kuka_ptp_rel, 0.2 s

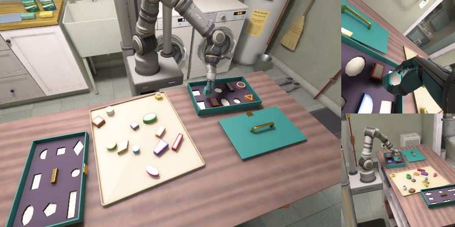R joints -21 13 30 116 -52 60 111, 389 225 949, 0 0 -100, 86 -51 0, 34, tips 13 15 105, 20 61 105, 5 62 105. Torso joints 524. Base. Camera 905 -142 1478, -61 21 -76, 31 95 2

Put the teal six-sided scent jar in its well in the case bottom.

PTP_REL {A1 -6.55, A2 6.71, A3 1.14, A4 -6.33, A5 -0.76, A6 7.00, A7 7.09}
GRIP(19.8)
